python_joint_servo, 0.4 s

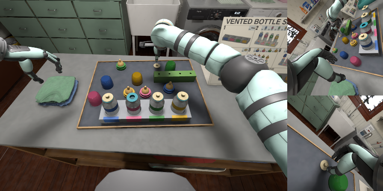R joints 92 21 -71 48 76 -76 80, 701 -28 84, 0 1 -100, 100 -9 -1, 28, tips 13 19 105, 18 60 105, 3 59 106. L joints 52 115 -37 124 130 -54 8, 421 325 214, 0 0 -100, -82 58 0, 46, tips 12 -10 105, 18 -68 105, 3 -69 105. Torso joints 218. Base. Head 3 45. Camera 154 7 491, 59 4 -81, 6 -100 -1
right.servo_j([1.614, 0.360, -1.245, 0.836, 1.330, -1.328, 1.390])
right.gripper.move(0.028)
right.move_thumb(0.013, 0.019, 0.105)
right.move_index(0.018, 0.060, 0.105)
right.move_middle(0.003, 0.059, 0.106)
left.servo_j([0.900, 2.009, -0.644, 2.166, 2.278, -0.935, 0.147])
left.gripper.move(0.046)
left.move_thumb(0.012, -0.010, 0.105)
left.move_index(0.018, -0.068, 0.105)
left.move_middle(0.003, -0.069, 0.105)
torso.move(0.218)
base.move(0.000, 0.000, 0.000)
head.move(0.060, 0.785)

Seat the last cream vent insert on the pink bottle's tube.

right.servo_j([1.623, 0.276, -1.254, 0.670, 1.306, -1.317, 1.405])
left.servo_j([0.900, 2.008, -0.643, 2.167, 2.277, -0.936, 0.148])
left.move_thumb(0.013, -0.009, 0.105)
left.move_index(0.017, -0.068, 0.105)
left.move_middle(0.003, -0.070, 0.105)
